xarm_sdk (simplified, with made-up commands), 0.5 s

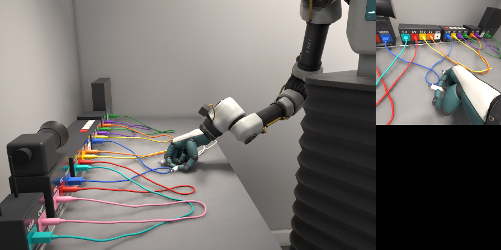R 341 -378 777, 45 17 -88, 36 -93 1, 0, tips 18 36 106, 18 57 108, 7 43 71, -10 40 63, -21 40 57. Base. Camera 775 292 1132, -56 -79 -26, -82 58 0
arm.set_servo_cartesian([340.6, -378.1, 776.7, 179.6, -28.8, 21.3])
arm.set_gripper_position(0)
arm.move_thumb(17.9, 36.2, 105.9)
arm.move_index(18.4, 57.2, 107.7)
arm.move_middle(6.7, 43.0, 70.9)
arm.move_ring(-10.2, 40.4, 63.5)
arm.move_little(-20.9, 39.5, 56.9)
base.move(0.0, 0.0, 0.0)

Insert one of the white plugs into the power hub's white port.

arm.set_servo_cartesian([340.1, -378.7, 793.7, 179.9, -28.9, 20.9])
arm.move_thumb(21.7, 63.0, 86.1)
arm.move_index(24.7, 30.5, 86.6)
arm.move_middle(6.7, 43.0, 65.9)
arm.move_ring(-10.1, 40.7, 58.1)
arm.move_little(-21.1, 40.1, 53.8)
base.move(-0.1, 0.1, 0.0)
